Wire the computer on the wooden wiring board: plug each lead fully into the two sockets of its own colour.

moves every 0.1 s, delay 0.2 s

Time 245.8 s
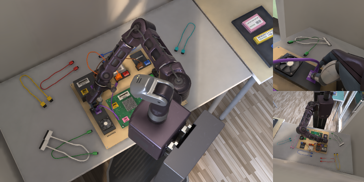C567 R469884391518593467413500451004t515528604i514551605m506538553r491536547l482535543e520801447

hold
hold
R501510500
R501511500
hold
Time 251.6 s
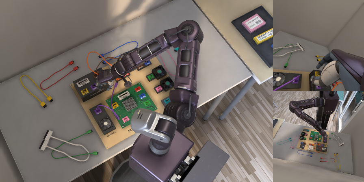C567 R481840400489598484401489501013t512521604i512557605m505537563r492534556l482533550e567774424

R517523537507519505500
R512539526506515504500
R507551515505510502500
R503555507503507502500
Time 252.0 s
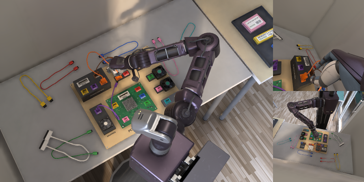C567 R490845420478598500406479529013t513521605i512557605m505537563r492534556l482533550e585787420

R501553502502504501500
R500550500501502501500
R500542499
R500532499
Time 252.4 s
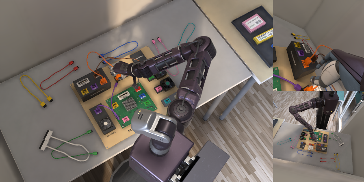C567 R492867425476597506411475538013t513521605i512557605m505537563r492534556l482533550e580795422

R500519498
hold
hold
hold
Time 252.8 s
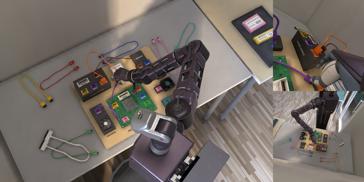C567 R492881425475597507411475538013t513521605i512557605m505537563r492534556l482533550e575803422

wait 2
R499500500
hold
R499499500
hold
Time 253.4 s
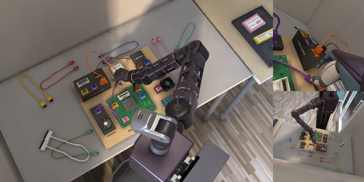C567 R492881425475597507411475538013t513521605i512557605m505537563r492534556l482533550e575803422

hold
R500505499501500500500
R500511499502500499500
R499517499502500499500
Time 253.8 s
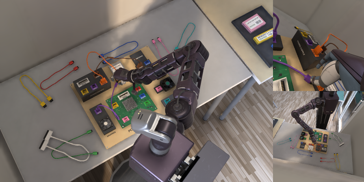C567 R492881425475597507411475538013t513521605i512557605m505537563r492534556l482533550e575803422

R498519500502500499500
R498516500
R498511499
R499506499
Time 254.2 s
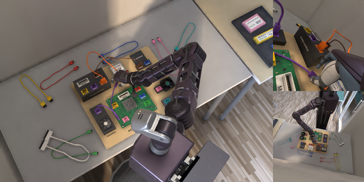C567 R491887425476597509411475538013t513521605i512557605m505537563r492534556l482533550e573807422

hold
hold
Rt500506500i500496501
hold
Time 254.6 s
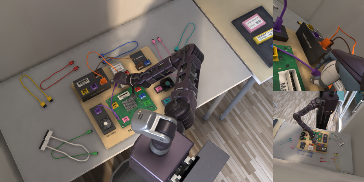C567 R491891425477597510411475538013t513521605i512557605m505537563r492534556l482533550e571809422

Rt500506500i500495500
Rt500505500i501493500
Rt500505500i501493500
Rt500505500i501494500
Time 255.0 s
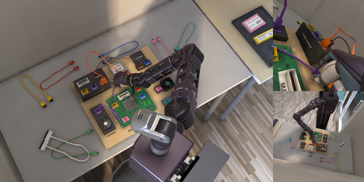C567 R491891425477597510411475538005t513527605i513553606m505537563r492534556l482533550e571809422

Rt500502499i501496499
Rt500506498i501492497m500500499r500500499l500500499
Rt501511496i502488495m500500497r500500497l501500498
Rt501513495i502488495
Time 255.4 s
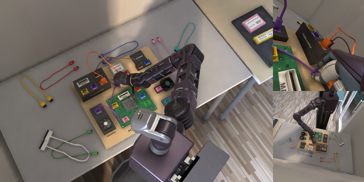C567 R491891425477597510411475538002t513529605i513549606m505537563r492534556l482533550e571809422

Rt501514495i502488496m500500497l501500498
Rm500500497r500500498l501500498
Rr500500498
Rm500500497r500500498l500500498
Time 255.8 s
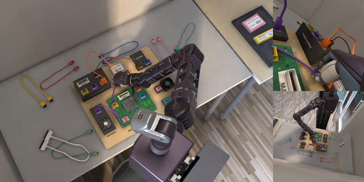C567 R491891425477597510411475538000t513530604i514548606m505537559r492534553l483533548e571809422

hold
Rt502512497i502489496m500500498r500500498l500500498
R500497499501497499500t502510497i502490496m500500498r500500498
R501496499501493498500t501509497i501491497m500500498r500500498l500501498
R502497500501488497500t501508497i501493497r500501498
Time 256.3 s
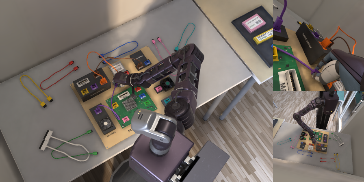C567 R491890425477597510410475536001t513529605i514548606m506537555r492534550l482533545e572809422

R503499500502484496500t501508498i501493498
R503499500502483496500t501507498l500501500
R503499500502482495500i501494498m500500501r500501500
R503499500501482495500
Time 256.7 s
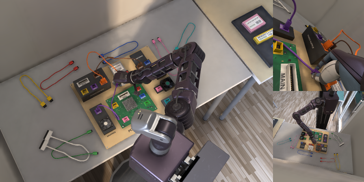C567 R492890425479598508404478519001t513529605i514549606m506537554r492534548l482534544e572807422

R502499499502482495500r500501501l500500501
R502500499502482495500m500500501
R502500499502482495500
R503499500501482495500t499506498
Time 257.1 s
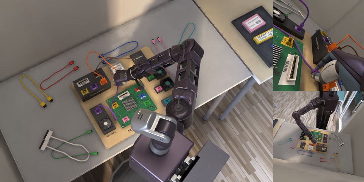C567 R494890426485599506402486490001t514529605i514549606m506537555r492535549l482534545e569802424

R503499500501482495500
R503499499502483495500e493498501
R503500499502483495500m500500501
R503500500502482495500
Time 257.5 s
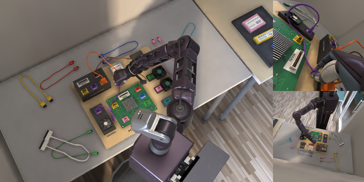C567 R495890426490599504406492468001t514529605i514549606m506537556r492535549l482534545e565799425

R502501499502483496500e488498502
R502503499504487499500
R502506498507492502500
R503506497510496505500
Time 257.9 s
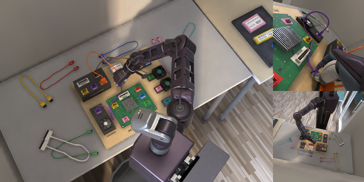C567 R496890426494600507417499444001t514529604i514549606m506537556r492535549l482534545e561799426

R502503497513499509500
R502503496515500511500
R502503496516500511500
R502502497515500511500
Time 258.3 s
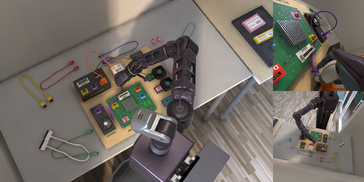C567 R497891426483596523419500441001t514529604i514549605m506537556r492535549l482534545e566800425

R501502497515500511500
R501502497516501511500
R501502497516501511500
R501502498515500511500
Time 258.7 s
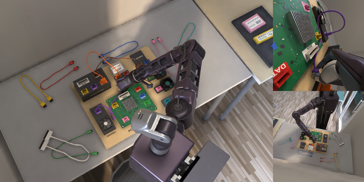C567 R497892425470586541419500441001t514529604i514549606m506537556r492535549l482534545e571803423

R501502498515500511500
R501502498515501511500
R500502498513501510500
R500502498511500508500
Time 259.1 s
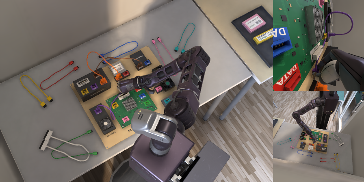C567 R497892425458570558419500441001t514530604i513549606m506537556r492535549l482534545e578810420

R500501498508500506500
hold
hold
hold
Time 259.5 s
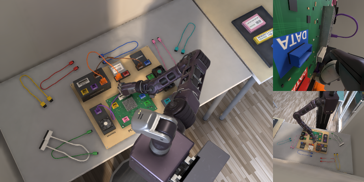C567 R497892425452557567419500441001t513530604i514549606m506537556r492535549l482534545e579814418

R500485499t499510497i501489496
R499469500500500501500t500515495i503483494m500500499
R499453500499501502500t500517494i503482493m500500498r499500499l500500499
R499444499496502503500t501516494r499500498
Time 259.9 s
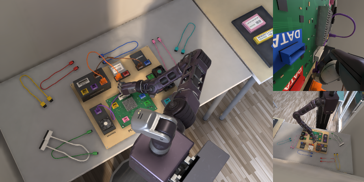C567 R497888425452557567419500441001t513530604i513549606m506537556r492535549l482534545e580813418

R498438499493504505500m500500498l500501498
R497437499490505507500t503516494m500501498r500501498
R496438499486506509500
R494441499483508510500
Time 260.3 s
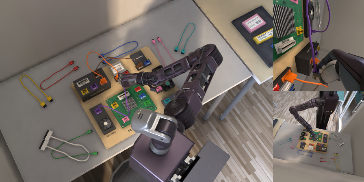C567 R497862425451560564416489446000t511531604i513549606m506537554r491536547l481535543e591798416

R492451499479509511500
R490463499476510512500
R488476499475510512500
R486485499474510511500
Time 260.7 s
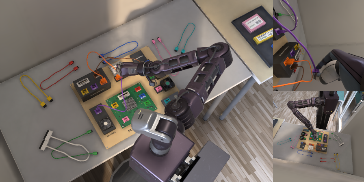C567 R495842424449569551414463464000t511531604i514549606m506538553r491536547l481535543e597791413

R485493498474510510500t505516494
R484497498474510509500
R483499497473510507500
R482499497473509506500
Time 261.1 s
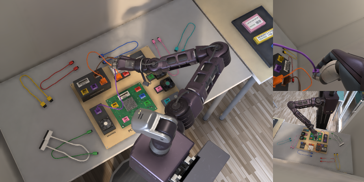C567 R489838424444577531418443495000t512530604i514548606m506538553r491536547l481535543e594793415

R481499498473509505500
R481500497473510503500e483502510
R480499496472510501500e481503509
R479499497473511500500e481503509
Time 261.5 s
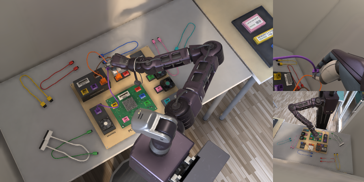C567 R482838422441580510423441525000t512530604i514548606m506538553r491536547l481535543e590795417

R479500496473512498500e478503509
R478500496474513496500e475500510
R479503496476513493500e473498510
R480509496477514491500
